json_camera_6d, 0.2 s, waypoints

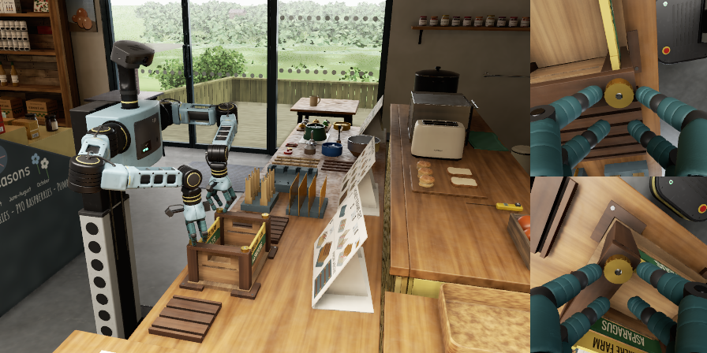R -223 204 1524, 8 92 38, -33 -33 88, 31, tips 18 -23 131, 19 24 131, -19 17 129, -19 -17 129. L -166 115 1770, 3 91 42, -91 -15 39, 30, tips 18 23 131, 19 -23 131, -19 -16 129, -19 17 130. Base. Camera 1676, 0 -94 -35
{"right": {"position": [-0.223, 0.204, 1.524], "rotation": [-0.942, 0.190, -0.277, -0.327, -0.333, 0.885], "gripper": 0.031, "thumb": [0.018, -0.023, 0.131], "index": [0.019, 0.024, 0.131], "middle": [-0.019, 0.017, 0.129], "ring": [-0.019, -0.017, 0.129]}, "left": {"position": [-0.166, 0.115, 1.770], "rotation": [-0.421, 0.390, -0.819, -0.907, -0.151, 0.394], "gripper": 0.030, "thumb": [0.018, 0.023, 0.131], "index": [0.019, -0.023, 0.131], "middle": [-0.019, -0.016, 0.129], "ring": [-0.019, 0.017, 0.130]}, "base": [0.000, 0.000, 0.000]}

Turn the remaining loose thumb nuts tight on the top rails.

{"right": {"position": [-0.230, 0.201, 1.532], "rotation": [-0.542, 0.372, -0.753, -0.839, -0.188, 0.511], "gripper": 0.030, "thumb": [0.019, -0.023, 0.131], "index": [0.019, 0.023, 0.131], "middle": [-0.019, 0.022, 0.130], "ring": [-0.019, -0.022, 0.130]}, "left": {"position": [-0.178, 0.114, 1.770], "rotation": [0.225, 0.417, -0.880, -0.974, 0.075, -0.214], "gripper": 0.030, "thumb": [0.018, 0.023, 0.131], "index": [0.019, -0.023, 0.131], "middle": [-0.019, -0.022, 0.130], "ring": [-0.019, 0.023, 0.131]}, "base": [0.000, 0.000, 0.000]}
